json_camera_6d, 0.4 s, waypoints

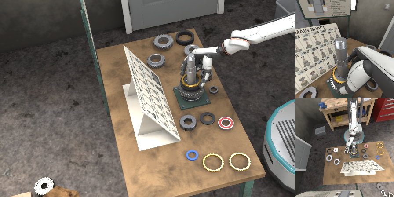R 210 -98 1905, -34 86 39, -69 -51 52, 63, tips 21 9 177, 21 124 178, 9 62 105, -14 57 94, -30 55 84. Camera 1510, -9 -66 -75
{"arm": {"position": [0.210, -0.098, 1.905], "rotation": [-0.642, 0.089, -0.762, -0.688, -0.505, 0.521], "gripper": 0.063, "thumb": [0.021, 0.009, 0.177], "index": [0.021, 0.124, 0.178], "middle": [0.009, 0.062, 0.105], "ring": [-0.014, 0.057, 0.094], "little": [-0.030, 0.055, 0.084]}}

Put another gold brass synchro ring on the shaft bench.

{"arm": {"position": [0.210, -0.098, 1.906], "rotation": [-0.641, 0.089, -0.762, -0.688, -0.506, 0.520], "gripper": 0.042, "thumb": [0.022, 0.028, 0.176], "index": [0.023, 0.104, 0.177], "middle": [0.009, 0.062, 0.100], "ring": [-0.014, 0.057, 0.090], "little": [-0.029, 0.056, 0.080]}}
